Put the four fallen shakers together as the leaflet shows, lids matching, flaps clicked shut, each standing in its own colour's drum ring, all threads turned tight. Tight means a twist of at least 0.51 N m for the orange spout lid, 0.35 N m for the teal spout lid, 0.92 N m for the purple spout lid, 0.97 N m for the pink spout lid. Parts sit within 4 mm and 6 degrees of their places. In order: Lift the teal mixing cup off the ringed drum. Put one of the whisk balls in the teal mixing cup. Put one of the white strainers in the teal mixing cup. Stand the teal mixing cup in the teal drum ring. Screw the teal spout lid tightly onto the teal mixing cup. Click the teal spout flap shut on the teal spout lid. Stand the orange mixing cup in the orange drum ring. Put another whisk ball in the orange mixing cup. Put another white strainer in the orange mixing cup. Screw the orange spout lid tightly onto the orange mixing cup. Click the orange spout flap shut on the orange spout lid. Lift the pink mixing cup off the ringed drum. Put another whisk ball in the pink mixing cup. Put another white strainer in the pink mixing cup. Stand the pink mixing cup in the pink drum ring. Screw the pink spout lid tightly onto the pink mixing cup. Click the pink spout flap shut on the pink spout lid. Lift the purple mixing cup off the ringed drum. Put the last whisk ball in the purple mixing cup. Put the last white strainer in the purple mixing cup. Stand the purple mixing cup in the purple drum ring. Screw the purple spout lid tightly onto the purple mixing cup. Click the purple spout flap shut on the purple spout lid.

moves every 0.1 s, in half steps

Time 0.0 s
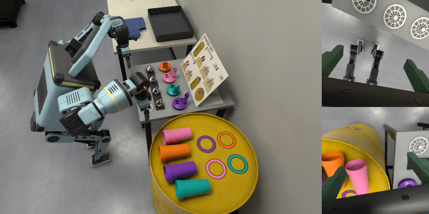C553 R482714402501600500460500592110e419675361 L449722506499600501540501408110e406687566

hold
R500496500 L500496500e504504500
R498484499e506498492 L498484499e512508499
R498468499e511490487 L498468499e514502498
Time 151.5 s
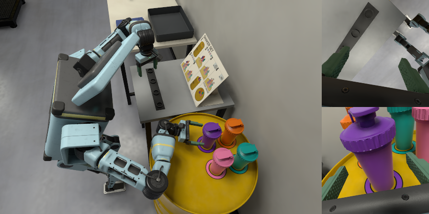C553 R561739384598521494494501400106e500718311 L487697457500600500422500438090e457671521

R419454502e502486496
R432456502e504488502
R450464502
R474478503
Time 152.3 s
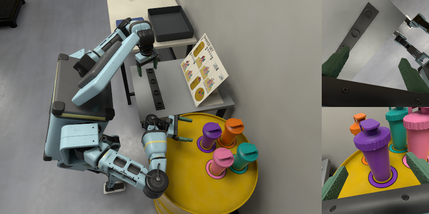C553 R547730384598521494494501400106e500715311 L487697457500600500422500438090e457671521

hold
hold
hold
hold
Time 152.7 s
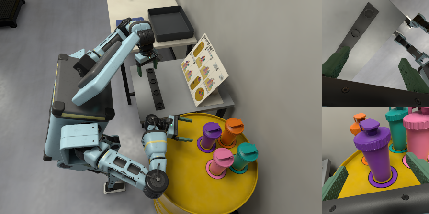C553 R547730384598521494494501400106e500715311 L487697457500600500422500438090e457671521

done
